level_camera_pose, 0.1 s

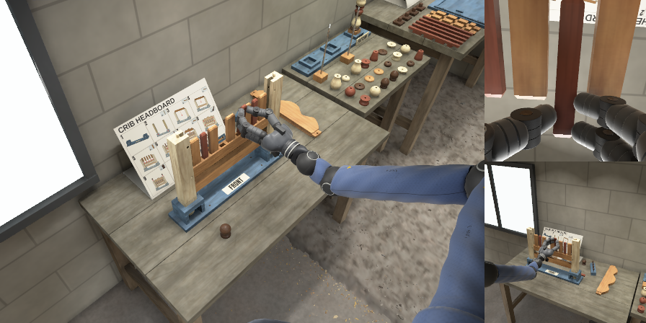R 20 839 978, -72 -15 68, -69 0 -72, 15, tips 0 -20 176, 15 17 177, -15 17 177. Base. Camera 1889, 1 74 68, 100 -1 0
R505710495428485568431500428015t500500500i500500500m500500500 B500500500

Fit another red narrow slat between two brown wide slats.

R504710495428485568431501428000t500513495i500490497m500490497
